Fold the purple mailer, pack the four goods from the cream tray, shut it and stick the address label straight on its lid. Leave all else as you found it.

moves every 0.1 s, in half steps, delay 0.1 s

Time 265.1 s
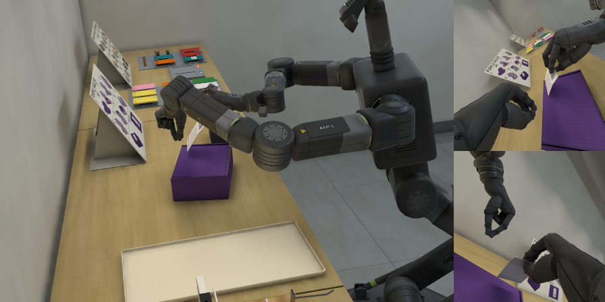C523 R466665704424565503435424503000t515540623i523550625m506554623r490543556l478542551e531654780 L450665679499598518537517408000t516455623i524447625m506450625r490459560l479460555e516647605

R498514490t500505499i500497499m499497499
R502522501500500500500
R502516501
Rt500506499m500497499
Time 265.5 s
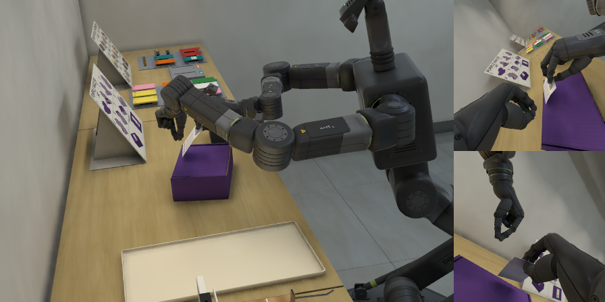C523 R465668702424564504436424504000t515540623i524550625m506554623r490543556l478542551e531656778 L450665680499598518537517408000t516455623i524447625m506450625r490459560l479460555e516647604

Rt500506498
Rt500507498i499496498
Ri498495498m500496498
hold
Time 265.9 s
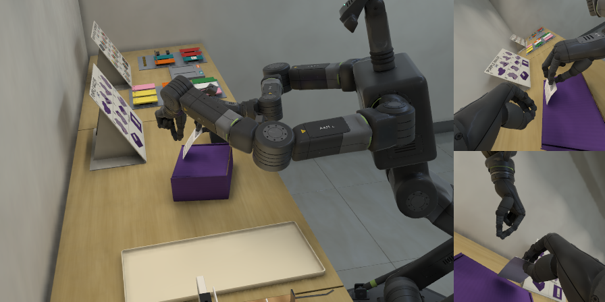C523 R465668702424564504436424504000t515540623i524551625m506554624r490543556l478542551e531656778 L450665679499598518537517408000t516455623i524447625m506450625r490459560l479460555e516647604

hold
R503498504
hold
hold
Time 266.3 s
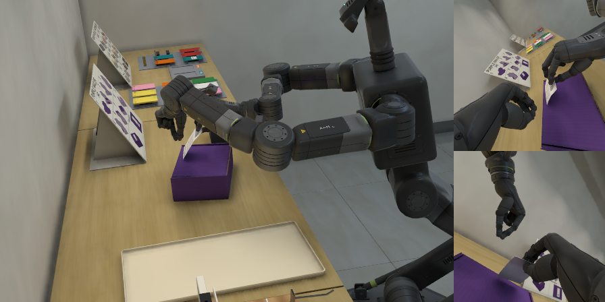C523 R465668702424564504436424504000t515540623i523551625m506553624r490543556l478542551e531656778 L450665680499598518537517408000t516455623i524447625m506450625r490459560l479460555e516647605

hold
R503498499493504501500
R503498499484506501500
R504498497479508501500
